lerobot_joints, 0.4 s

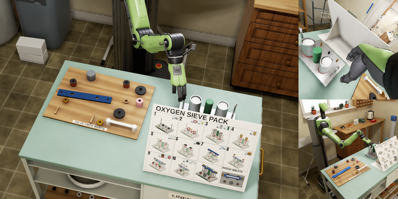R joints 44 15 87 -95 25, 660 -299 170, 5 6 -100, 86 -51 2, 63, tips 15 4 125, 23 81 126, 7 84 126, -10 40 66. Torso joints 706. Base. Camera 1471 -1108 1500, -50 39 -78, 58 81 4
{"j1.pos": 44.4, "j2.pos": 15.1, "j3.pos": 86.8, "j4.pos": -95.5, "j5.pos": 24.9, "grip.pos": 66, "thumb_x.pos": 15.1, "thumb_y.pos": 4.0, "thumb_z.pos": 125.0, "index_x.pos": 23.4, "index_y.pos": 80.9, "index_z.pos": 125.7, "middle_x.pos": 6.6, "middle_y.pos": 83.8, "middle_z.pos": 125.5, "ring_x.pos": -9.9, "ring_y.pos": 40.0, "ring_z.pos": 65.7, "t1.pos": 706.2, "forward.pos": 0.0, "left.pos": 0.0, "turn_left.pos": 0.0}

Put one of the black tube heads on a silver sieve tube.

{"j1.pos": 39.7, "j2.pos": 22.0, "j3.pos": 91.7, "j4.pos": -99.3, "j5.pos": 33.4, "grip.pos": 34, "thumb_x.pos": 15.1, "thumb_y.pos": 19.8, "thumb_z.pos": 124.4, "index_x.pos": 23.4, "index_y.pos": 66.1, "index_z.pos": 125.6, "middle_x.pos": 6.6, "middle_y.pos": 66.7, "middle_z.pos": 125.6, "ring_x.pos": -9.9, "ring_y.pos": 39.9, "ring_z.pos": 65.3, "t1.pos": 706.2, "forward.pos": 0.0, "left.pos": 0.0, "turn_left.pos": 0.0}
